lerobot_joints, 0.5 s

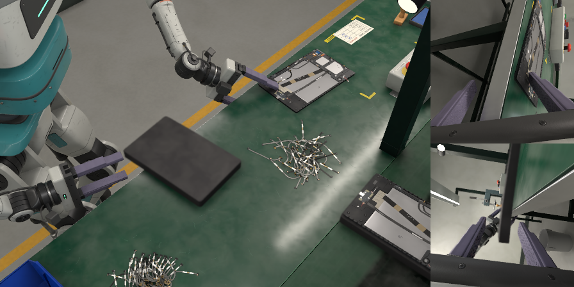R joints -38 50 -32 109 -145 -41 73, 304 -168 780, 83 55 1, 1 0 -100, 64. L joints 57 28 -97 78 -7 -56 14, 660 181 727, 86 9 -50, 50 5 87, 105. Torso joints 333. Camera 637 -953 1783, -7 66 -75, 99 10 -1
{"right_j1.pos": -37.7, "right_j2.pos": 49.6, "right_j3.pos": -32.1, "right_j4.pos": 109.0, "right_j5.pos": -144.9, "right_j6.pos": -40.9, "right_j7.pos": 73.5, "right_grip.pos": 50, "left_j1.pos": 56.7, "left_j2.pos": 28.3, "left_j3.pos": -97.2, "left_j4.pos": 78.1, "left_j5.pos": -6.9, "left_j6.pos": -56.0, "left_j7.pos": 13.9, "left_grip.pos": 82, "t1.pos": 332.9}

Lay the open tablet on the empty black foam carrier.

{"right_j1.pos": -37.7, "right_j2.pos": 49.6, "right_j3.pos": -32.1, "right_j4.pos": 109.1, "right_j5.pos": -144.9, "right_j6.pos": -40.9, "right_j7.pos": 73.4, "right_grip.pos": 50, "left_j1.pos": 54.7, "left_j2.pos": 34.8, "left_j3.pos": -97.5, "left_j4.pos": 86.5, "left_j5.pos": -9.1, "left_j6.pos": -58.2, "left_j7.pos": 14.9, "left_grip.pos": 81, "t1.pos": 332.5}
